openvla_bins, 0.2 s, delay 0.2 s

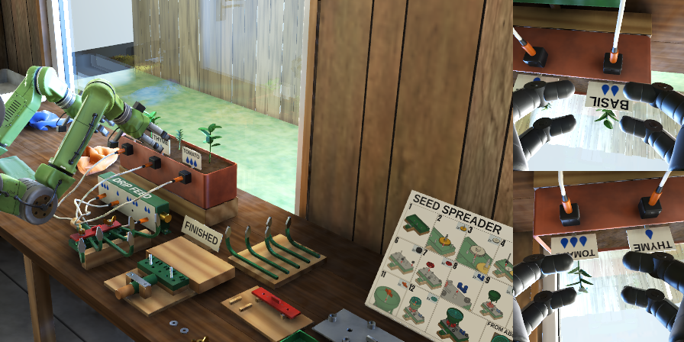R -282 -87 1984, 46 40 80, -71 -38 60, 41, tips 18 -29 130, 18 29 130, -18 29 130, -18 -29 130. L -458 -128 2150, 57 50 65, -65 -21 73, 41, tips 18 29 131, 18 -29 131, -18 -29 130, -18 29 131. Base. Camera 1798, 2 -92 -40

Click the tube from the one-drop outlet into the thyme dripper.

done
